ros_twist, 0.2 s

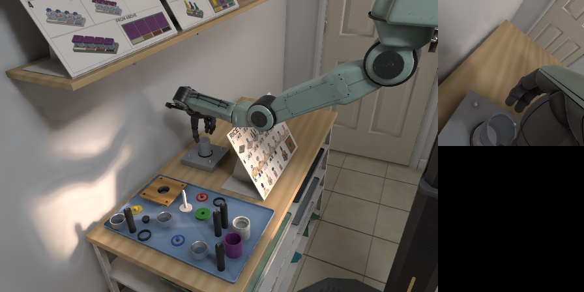R 786 -67 132, 0 1 -100, 5 -100 -1, 68, tips 20 11 149, 31 98 150, 8 98 150, -13 49 72. Base. Camera -70 902 877, 53 -66 -53, -80 -59 -6

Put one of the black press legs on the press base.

twist: {linear: {x: 0.000, y: 0.000, z: 0.024}, angular: {x: 0.00, y: 0.00, z: 0.00}}
gripper: {position: 0.068}
thumb: {thumb_x: 0.000, thumb_y: 0.009, thumb_z: 0.000}
index: {index_x: 0.000, index_y: 0.000, index_z: 0.000}
middle: {middle_x: 0.000, middle_y: 0.000, middle_z: 0.000}
ring: {ring_x: 0.000, ring_y: 0.000, ring_z: 0.014}
cmd_vel: {linear: {x: 0.000, y: 0.000}, angular: {z: 0.00}}
